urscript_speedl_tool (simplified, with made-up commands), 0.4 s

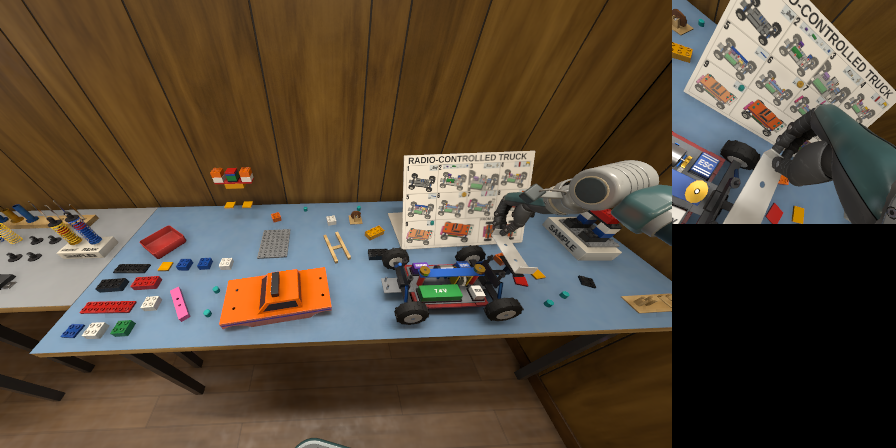R 421 395 411, 0 100 0, -4 0 100, 0, tips 15 40 124, 23 54 125, 6 52 125, -10 42 56, -22 42 51. Base. Camera 1392, 0 67 74, 100 0 0

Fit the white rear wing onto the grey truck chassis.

speedl(in_tool([-0.028, -0.010, 0.048, 0.01, 0.00, -0.09]), a=5)
rq_move(255)
set_thumb([0.000, 0.000, 0.000])
set_index([0.000, 0.000, 0.000])
set_middle([0.000, 0.000, 0.000])
set_ring([0.000, 0.000, 0.000])
set_little([0.000, 0.000, 0.000])
set_base([0.000, 0.000, 0.000])
